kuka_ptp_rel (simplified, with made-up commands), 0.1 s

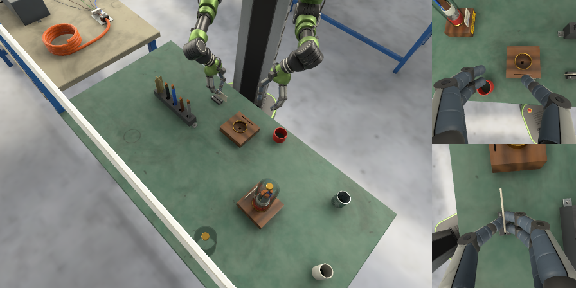R joints -13 4 83 39 -104 30, 467 -24 75, 24 36 -90, 91 -39 9, 0, tips 0 -7 145, 12 8 146, -12 8 146. L joints 13 -1 107 43 -102 49, 537 216 196, 54 -10 -83, -41 -90 -16, 61, tips 0 39 145, 12 -39 147, -12 -39 147. Torso joints 814. Base. Camera 1268 291 1039, -47 -19 -86, -40 91 3

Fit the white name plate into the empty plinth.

R: PTP_REL {A1 -3.45, A2 0.28, A3 -0.11, A4 -1.69, A5 4.54, A6 1.14}
L: PTP_REL {A1 1.30, A2 -2.12, A3 2.74, A4 2.55, A5 2.03, A6 0.04}
L: GRIP(63.8)
